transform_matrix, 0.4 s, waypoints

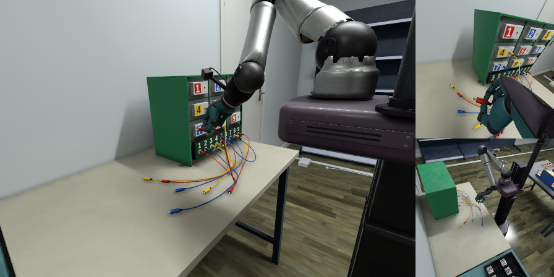R 412 92 235, 33 32 -89, 75 -66 4, 2, tips 18 34 106, 19 57 107, 7 45 63, -10 43 56, -22 42 51. Base. Camera -9 576 418, 61 -73 -31, -77 -63 -3
matrix: 0.578 0.747 0.330 0.412 0.675 -0.664 0.322 0.092 0.459 0.036 -0.888 0.235; gripper: 0.002; thumb: 0.018 0.034 0.106; index: 0.019 0.057 0.107; middle: 0.007 0.045 0.063; ring: -0.010 0.043 0.056; little: -0.022 0.042 0.051
base: 0.000 0.000 0.000

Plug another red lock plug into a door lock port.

matrix: 0.837 0.344 0.426 0.444 0.325 -0.938 0.118 -0.035 0.441 0.040 -0.897 0.316; gripper: 0.000; thumb: 0.019 0.039 0.104; index: 0.019 0.052 0.105; ring: -0.011 0.043 0.056; little: -0.021 0.042 0.051
base: 0.000 0.000 0.001
